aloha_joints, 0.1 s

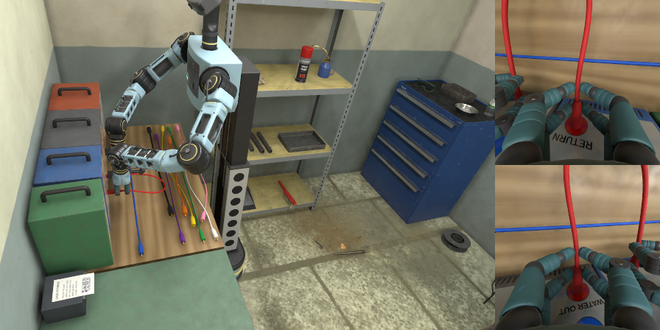R joints 52 4 -82 69 56 -69 -24, 443 82 934, 3 22 -98, 4 98 22, 4, tips 19 -11 130, 19 9 130, -19 12 131, -19 -13 131. L joints 40 48 -67 95 65 -66 -49, 447 190 932, 4 -22 -97, 1 98 -22, 4, tips 18 10 130, 19 -10 130, -19 -14 131, -19 12 131. Torso joints 894. Base. Camera 456 1322 1916, -36 -72 -60, -93 35 13
[0.692, 0.838, -1.163, 1.653, 1.132, -1.160, -0.861, 0.03, 0.018, 0.010, 0.130, 0.019, -0.010, 0.130, -0.019, -0.014, 0.131, -0.019, 0.012, 0.131, 0.901, 0.073, -1.426, 1.209, 0.982, -1.203, -0.410, 0.03, 0.019, -0.011, 0.130, 0.019, 0.009, 0.130, -0.019, 0.012, 0.131, -0.019, -0.013, 0.131, 0.894, 0.000, 0.000, 0.000]

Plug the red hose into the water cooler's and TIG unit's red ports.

[0.697, 0.830, -1.162, 1.640, 1.136, -1.163, -0.867, 0.00, 0.018, -0.017, 0.113, 0.019, 0.027, 0.102, -0.019, 0.027, 0.101, -0.019, -0.028, 0.101, 0.902, 0.071, -1.424, 1.201, 0.986, -1.203, -0.416, 0.00, 0.018, 0.014, 0.114, 0.019, -0.028, 0.102, -0.019, -0.028, 0.101, -0.019, 0.027, 0.101, 0.894, 0.000, 0.000, 0.000]
